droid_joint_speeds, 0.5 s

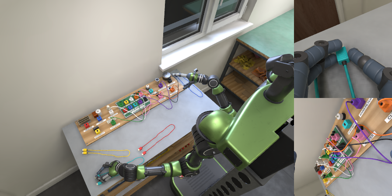R joints -7 -2 135 39 -50 144, 564 -69 1026, 68 37 -63, -44 -47 -76, 126, tips 0 -75 146, 12 74 146, -12 74 146. L joints 63 -3 104 41 -54 48, 373 705 819, 30 85 -43, 87 -43 -25, 10, tips 0 15 146, 12 -10 147, -12 -14 147. Torso joints 537. Base. Camera -55 610 1995, 51 -33 -79, -56 -83 -2

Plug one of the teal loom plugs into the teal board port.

[0.00, 0.00, 0.00, 0.00, 0.00, 0.00, 0.00, 0.000, 0.000, 0.000, 0.000, 0.000, 0.000, 0.000, 0.000, 0.000, 0.00, 0.00, 0.00, 0.00, 0.00, 0.00, 1.00, 0.000, -0.068, -0.042, 0.000, 0.049, -0.031, 0.000, 0.057, -0.031, 0.000, 0.000, 0.000, 0.000]
